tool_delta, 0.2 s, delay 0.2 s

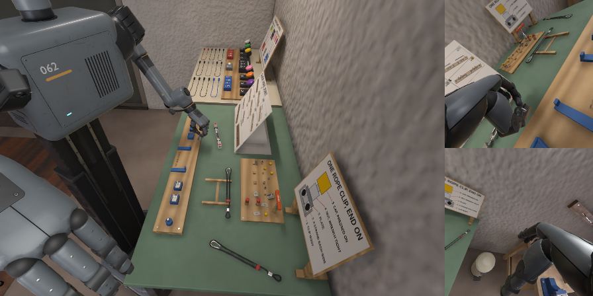R -163 263 107, 0 100 0, 88 0 -47, 96, tips 17 -13 122, 29 106 123, 6 107 125, -18 107 121. L -102 723 873, 1 100 0, -88 1 47, 0, tips 17 -37 108, 24 -52 109, 6 -44 67, -13 -42 60. Base. Camera 794, 1 68 73, 100 -2 0

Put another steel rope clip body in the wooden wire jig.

R500500500 L494526497501500502500t501497498i500504498m500500500r500500501 B500500500
